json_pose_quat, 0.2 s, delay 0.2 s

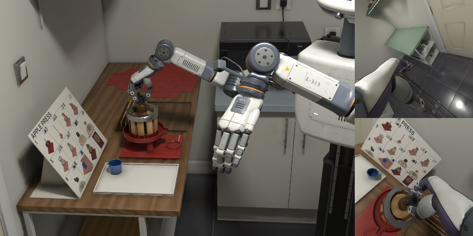R 109 -792 238, 0 0 -100, 60 -80 0, 22, tips 14 28 124, 24 64 125, 5 66 125, -10 43 56, -22 42 51. L 621 -71 478, 0 0 -100, -100 0 0, 96, tips 15 12 123, 21 -106 124, 4 -106 125, -13 -107 122, -28 -104 102. Base. Camera 1439 403 1059, -71 -54 -46, -59 81 -4
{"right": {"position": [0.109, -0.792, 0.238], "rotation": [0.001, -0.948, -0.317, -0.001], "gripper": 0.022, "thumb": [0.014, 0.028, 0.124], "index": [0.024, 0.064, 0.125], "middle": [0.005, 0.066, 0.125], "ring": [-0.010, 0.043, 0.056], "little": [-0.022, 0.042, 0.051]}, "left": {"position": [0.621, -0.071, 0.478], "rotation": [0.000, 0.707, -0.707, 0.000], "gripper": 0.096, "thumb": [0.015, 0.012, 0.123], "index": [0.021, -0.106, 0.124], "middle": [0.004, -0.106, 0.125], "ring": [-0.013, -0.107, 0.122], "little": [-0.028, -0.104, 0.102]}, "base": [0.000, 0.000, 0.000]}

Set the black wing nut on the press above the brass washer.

{"right": {"position": [0.110, -0.794, 0.237], "rotation": [-0.004, -0.997, 0.077, -0.001], "gripper": 0.007, "thumb": [0.019, 0.061, 0.110], "index": [0.021, 0.047, 0.118], "middle": [0.005, 0.048, 0.116], "little": [-0.021, 0.042, 0.051]}, "left": {"position": [0.621, -0.071, 0.477]}}
